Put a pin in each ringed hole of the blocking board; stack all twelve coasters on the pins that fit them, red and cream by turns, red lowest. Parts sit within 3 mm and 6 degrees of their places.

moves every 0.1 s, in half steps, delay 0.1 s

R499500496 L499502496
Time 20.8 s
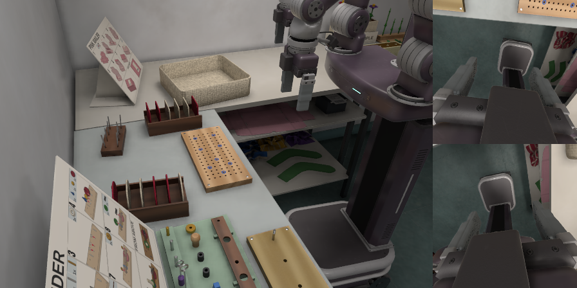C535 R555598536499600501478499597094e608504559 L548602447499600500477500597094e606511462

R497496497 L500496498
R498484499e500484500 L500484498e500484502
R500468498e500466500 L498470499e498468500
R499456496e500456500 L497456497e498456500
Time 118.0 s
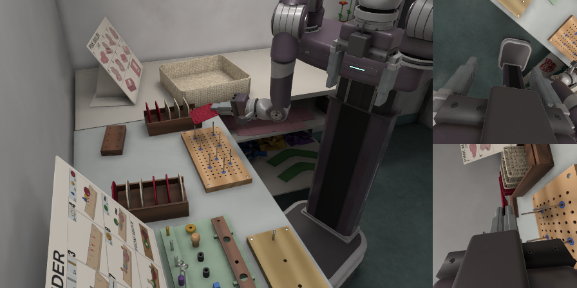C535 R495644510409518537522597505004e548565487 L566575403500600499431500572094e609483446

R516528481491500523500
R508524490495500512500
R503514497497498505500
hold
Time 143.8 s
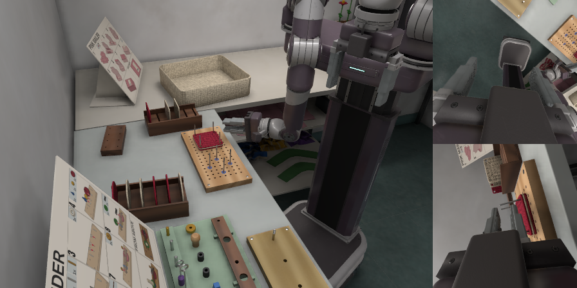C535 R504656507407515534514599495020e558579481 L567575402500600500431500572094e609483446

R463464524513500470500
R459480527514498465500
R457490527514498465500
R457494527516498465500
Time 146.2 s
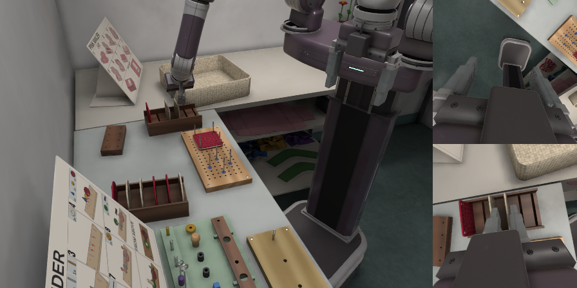C535 R460642536479577560594500533020e499534510 L566575403500600500431500572094e609483446

hold
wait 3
R504496501
hold
hold
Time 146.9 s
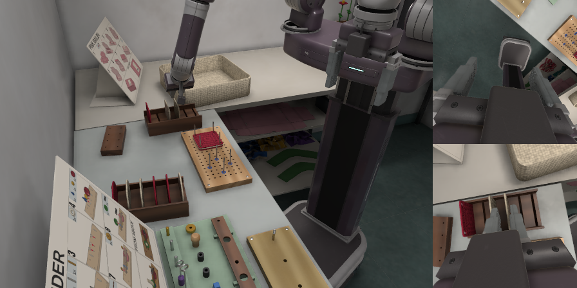C535 R460642536479577560594500533020e499534510 L566575403500600500431500572094e609483446

hold
R502502501
R501510504
R500524508
R499538511
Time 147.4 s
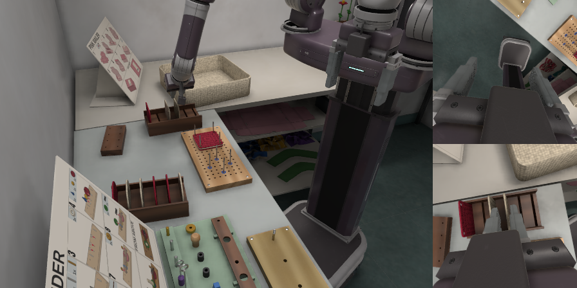C535 R460643536479577560594500533020e499535510 L566575403500600500431500572094e609483446

R497546513500502500500
R497544513
R501530510
R501516506
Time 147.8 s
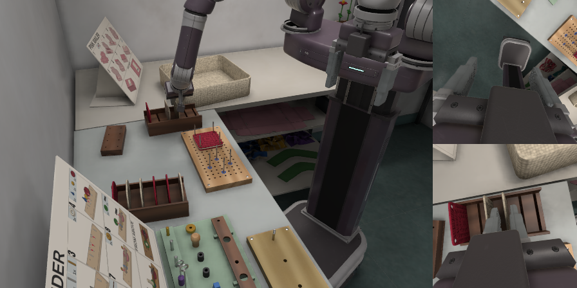C535 R459652538480577561595499532020e496543511 L566575403500600500431500572094e609483446

hold
hold
hold
R502498500500500500480
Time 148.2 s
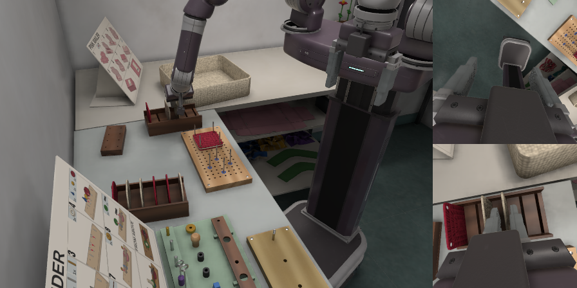C535 R459654539480577561595500532020e496545512 L566575403500600500431500572094e609483446

hold
hold
hold
R504494501
R504486501
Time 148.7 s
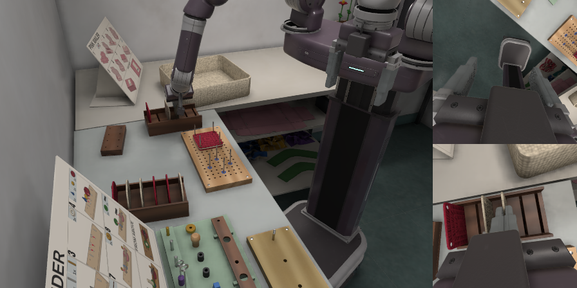C535 R459654539480577561595499532004e496545512 L566575403500600500431500572094e609483446

R502464501
R500436500
R504424499500500502500
R508432498499500504500
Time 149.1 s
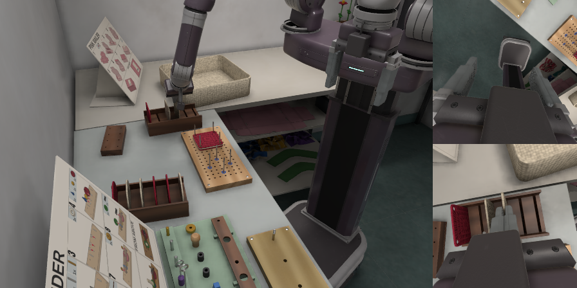C535 R459649539480577561595500532004e497539512 L566575403500600500431500572094e609483446

R513454493497500511500
R518480483493502520500
R527502477491502529500
R532512473490502534500
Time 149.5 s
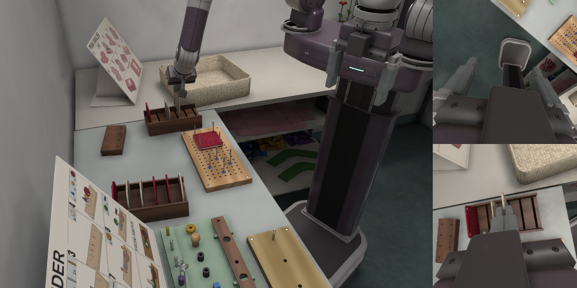C535 R461638537473577558594509532004e501529511 L566575403500600500431500572094e609483446

R534514473489500536500
R534512473487500536500
R534512473487502536500
R534512471487502536500
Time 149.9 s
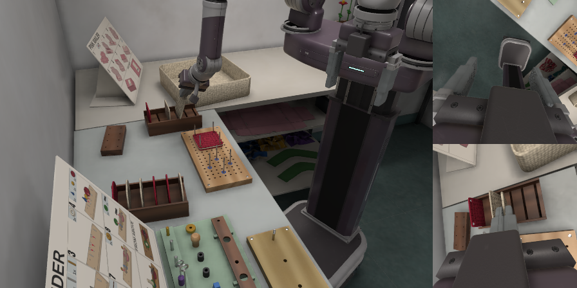C535 R468641531454572552589534530004e508531507 L566575403500600500431500572094e609483446

R534510471487502536500
R531508469487500536500
R534510471489500536500
R534510471487500536500
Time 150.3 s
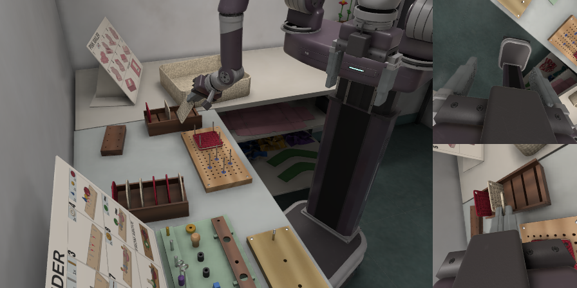C535 R473643525439564547579556526004e516538500 L566575403500600500431500572094e609483446

R534510471487500538500
R534508473487500536500
R534508471487500536500
R534508471489500536500
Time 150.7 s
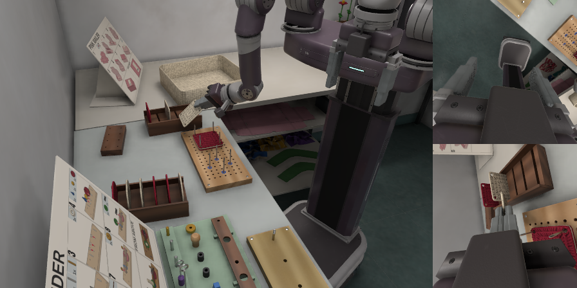C535 R481645518422548541559579519004e525549492 L566575403500600500431500572094e609483446

R534508473489500536500
R534508473487500536500
R536508472487500536500
R536508472489500536500
